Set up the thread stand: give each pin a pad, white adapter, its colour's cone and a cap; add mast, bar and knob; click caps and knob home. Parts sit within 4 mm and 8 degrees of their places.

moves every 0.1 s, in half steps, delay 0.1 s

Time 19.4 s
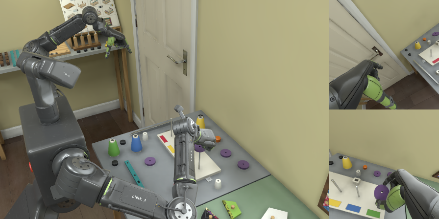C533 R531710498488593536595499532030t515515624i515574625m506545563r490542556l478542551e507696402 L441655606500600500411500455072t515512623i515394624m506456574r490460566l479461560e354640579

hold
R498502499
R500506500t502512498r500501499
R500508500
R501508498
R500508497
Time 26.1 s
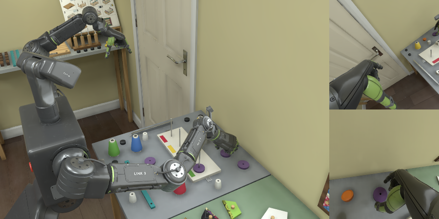C533 R563738526506593537598501481041t515509624i515585625m506543574r490540566l478540559e501697443 L441655606500600500411500455072t515512623i515394624m506456574r490460566l479461560e353640579

R496508499
R496508499
R497506500501500498500
R498506499
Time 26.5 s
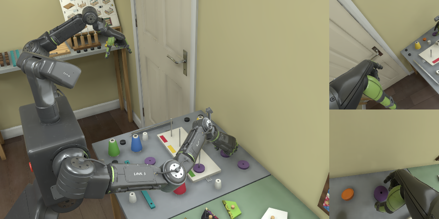C533 R563740527507593537598501481041t515509624i515585625m506543574r490540566l478540559e500698443 L441655606500600500411500455072t515512623i515394624m506456574r490460566l479461560e353640579

R500508497
R500508497
R500508497
R500508497
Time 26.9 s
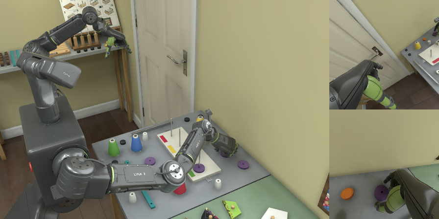C533 R563742527507593537598500481041t515509624i515585625m506543574r490540566l478540559e500699444 L441655606500600500411500455072t515512623i515394624m506456574r490460566l479461560e353640579

R500508497
R500508497
R500508497
R500498497
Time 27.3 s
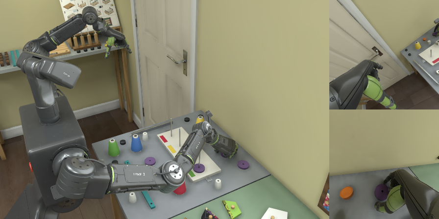C533 R563744527507592537598500481041t515508624i515585625m506543574r490540566l478540559e499700444 L441655606500600500411500455072t515512623i515394624m506456574r490460566l479461560e353640579

hold
Rt499500500
hold
hold
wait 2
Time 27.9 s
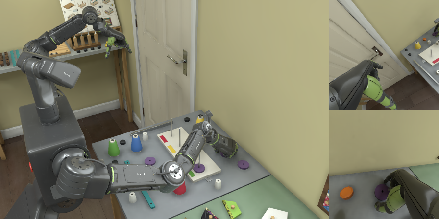C533 R563744527507593537598500481041t515509624i515585625m506543574r490540566l478540559e499700444 L441655606500600500411500455072t515512623i515394624m506456574r490460566l479461560e354640579

R498500496
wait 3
Rt499512500i500488500
hold
Ri500489500
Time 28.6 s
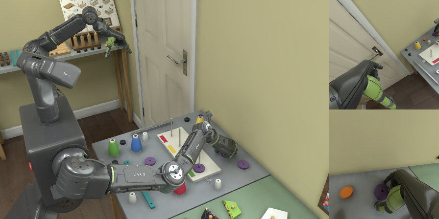C533 R563744527507593537598500481033t516513625i515579626m506543574r490540566l478540559e499700444 L441655606501600500411500455072t515512623i515394624m506456574r490460566l479461560e354640579

Rt499498500i500499500
Rt500503499i501495499m500500499
Rt500507499i501490498m500500497r500500497l500500498
R498500499t500511499i501489498l501500497
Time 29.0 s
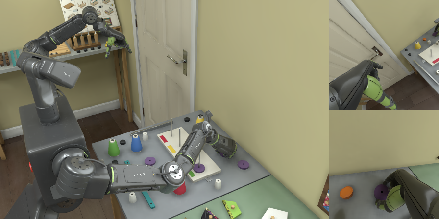C533 R563744527507593537598500481030t516514624i515576625m506543573r490540566l478540559e499700444 L441655606500600500411500455072t515512623i515394624m506456574r490460566l479461560e354640579

Rm500500497r500500497
R498492499t500513499i501489499m500500497r500500497l501501498
R498480499m500500497r500500497l500500498
R497458498t500512498m500500497r500500497l500500498
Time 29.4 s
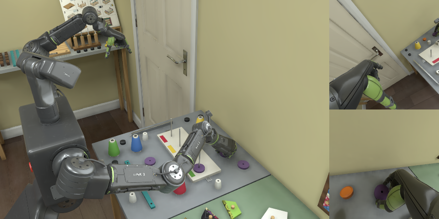C533 R562743527507593537598500481029t516515625i515575625m506544569r490540561l479540556e499700444 L441655606500600500411500455072t515512623i515394624m506456574r490460566l479461560e354640579

R488436496i501488498m500500497r500500497l500500498
R470424494
R452422488498500499500m500500497r500501498l500501498
R436428484
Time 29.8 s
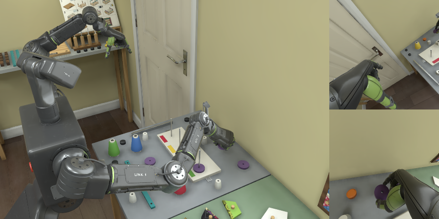C533 R558730526507593537598500481029t515516624i515575626m506544566r491540558l479540554e501697442 L441655606500600500411500455072t515512623i515394624m506456574r490460566l479461560e353640579

R424438483e511494478
R415448481m500501498r499501499l500501498
R412452482
R412454482e502496497
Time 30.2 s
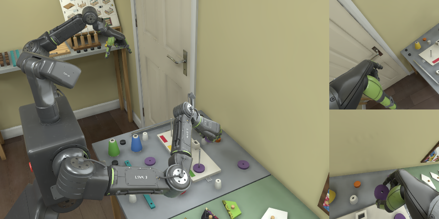C533 R539716522508593537598499481029t515516624i515575626m506544563r490542557l478542551e504697436 L441655606500600500411500455072t515512623i515394624m506456574r490460566l479461560e353640579

R415456481r500501499e510478497
R424466483499500502500e512472496
R439480486e510474500
R458494490e506484499
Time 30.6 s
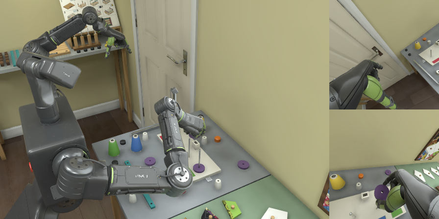C533 R525709519508593537598499481029t515516624i515575626m506545563r490542556l478542551e505694435 L441655606500600500411500455072t515512623i515394624m506456574r490460566l479461560e354640579

R477506494e501496498
R491512496
hold
hold
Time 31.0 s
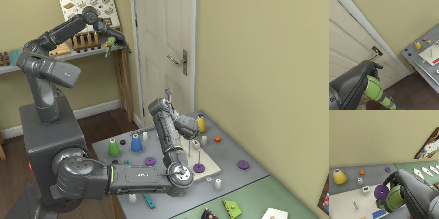C533 R521711518507593536598500481029t515516624i515575626m506545563r490542556l478542551e506693434 L441655606500600500411500455072t515512623i515394624m506456574r490460566l479461560e354640579

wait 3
R500500497
R502502497
R502506497
R502508497
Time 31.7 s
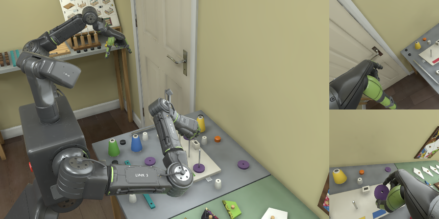C533 R521711518507593536598500481029t515516624i515575626m506545563r490542556l478542551e506693434 L441655606500600500411500455072t515512623i515394624m506456574r490460566l479461560e354640579

R500508497
R500508497
R500508497
R500508497
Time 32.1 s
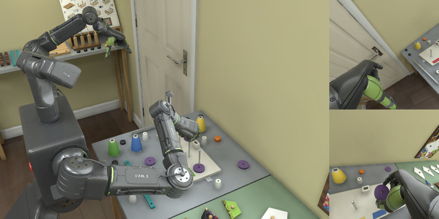C533 R521713518507593536598500481029t515515624i515575626m506545563r490542556l478542551e506694433 L441655606500600500411500455072t515512623i515394624m506456574r490460566l479461560e354640579

R500506497t502512499r500501500
hold
hold
hold
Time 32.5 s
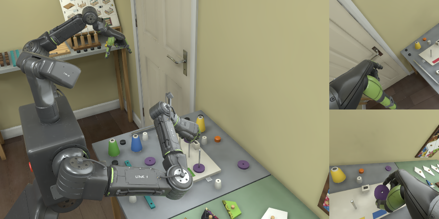C533 R521715518507593536598500481030t516515624i515575625m506545563r490543556l478542551e505695433 L441655606500600500411500455072t515512623i515394624m506456574r490460566l479461560e354640579

R498514499
R498530499
R500548497
R500560497
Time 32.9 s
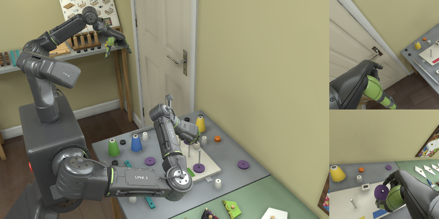C533 R521719518507593536598500481029t516515624i515575625m506545563r490543556l478542551e504698432 L441655606500600500411500455072t515512623i515394624m506456574r490460566l479461560e354640579

R498566499e490528490
R498564499e491524491
R500554497e490522493
R500542497e492518494
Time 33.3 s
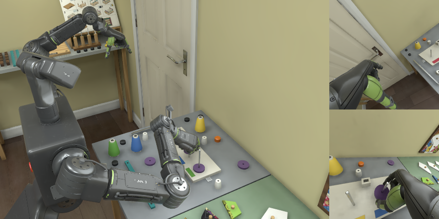C533 R521733518507593536598500481029t516515625i515575625m506545563r490543556l478542551e502704430 L441655606500600500411500455072t515512623i515394624m506456574r490460566l479461560e354640579

R500528497
R498518499
hold
R500500497
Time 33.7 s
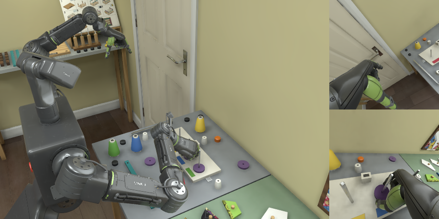C533 R521739518507593536598500481029t516515625i515575625m506545563r490543556l478542551e501706429 L441655606500600500411500455072t515512623i515394624m506456574r490460566l479461560e354640579

hold
hold
Rt500509499i501491499
Rt500503500i500497500
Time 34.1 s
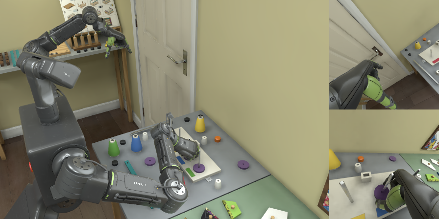C533 R521739518507593536598500481029t516515625i515575625m506545563r490543556l478542551e501706429 L441655606500600500411500455072t515512623i515394624m506456574r490460566l479461560e354640579

Rt500499500i500501500
Rt500497500i500503500
Rt500495500i500505500
Rt500492500i501510500m500499505r500498503l500498504
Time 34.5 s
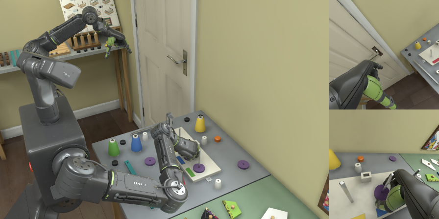C533 R521739518507593536598500481033t516513625i515577626m506545563r490543556l478542551e501706429 L441655606500600500411500455072t515512623i515394624m506456574r490460566l479461560e354640579

Rt499496500i500507500m500498507l500499503
R498498499m500499509r500498507l501498505
Rm500500506r500500504
R500490497t500501500m500501504r500500503l500500502
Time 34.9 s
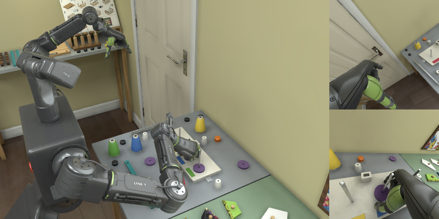C533 R521739518507593536598500481041t515508625i515585626m506543571r490541561l478540555e501706429 L441655606500600500411500455072t515512623i515394624m506456574r490460566l479461560e354640579

R500478497r500500502l500500502
R500460497l500499502
R498444499m500500501r500500502l501499503
R498422499r500500502
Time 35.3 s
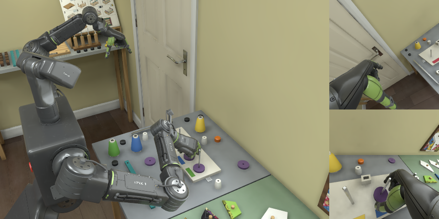C533 R521734518507593536598500481041t515509625i515585626m506544573r490541564l478539558e502704429 L441655606500600500411500455072t515512623i515394624m506456574r490460566l479461560e354640579

R497406498e517454517
R486408488e517456510
R471426475503498500500e511472498
R450470460504496501500e503504478
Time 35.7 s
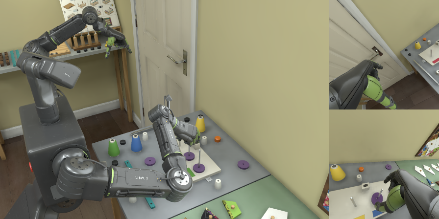C533 R519715517507593537598500481041t515509625i515585626m506544574r490541566l479539560e505696432 L441655606500600500411500455072t515512623i515394624m506456574r490460566l479461560e354640579

R431514449504494501500e497528463
R418542449504492501500e488542465
R413550463504492498500e483544478
R413552487504494498500
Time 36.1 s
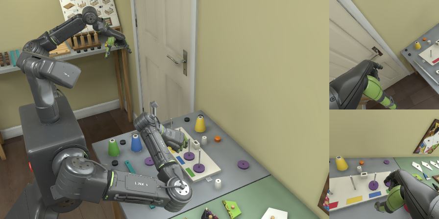C533 R504719507506591541599500486041t515509625i515585626m506544574r490541566l479539560e505700425 L441655606500600500411500455072t515512623i515394624m506456574r490460566l479461560e354640579

R411550511504494501500
R416548529504492501500
R422546538504492501500e468530548
R440540533504494501500
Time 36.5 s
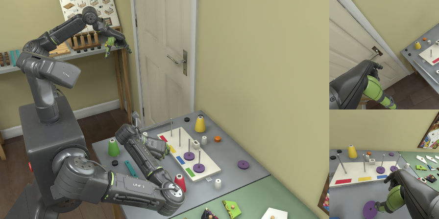C533 R486730511504590544600500491041t515509625i515585626m506544574r490541566l479539560e499710429 L441655606500600500411500455072t515512623i515394624m506456574r490460566l479461560e354640579

R457534523
R475526511
R489520505500498500500
R497512500
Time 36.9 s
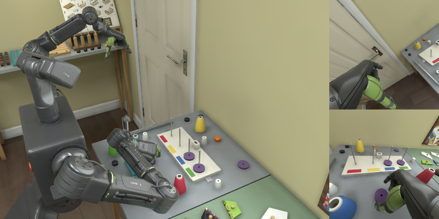C533 R477737516503589545600500493041t515509625i515585626m506544574r490541566l479539560e493715435 L441655606500600500411500455072t515512623i515394624m506456574r490460566l479461560e354640579

hold
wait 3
R500500497
R499504494
R499508494
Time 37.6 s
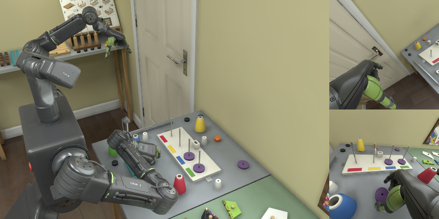C533 R477738516503589545600500494041t515509625i515585626m506544574r490541566l479539560e493715435 L441655606500600500411500455072t515512623i515394624m506456574r490460566l479461560e354640579

R499510494
R501510496
R500510497
R500510497
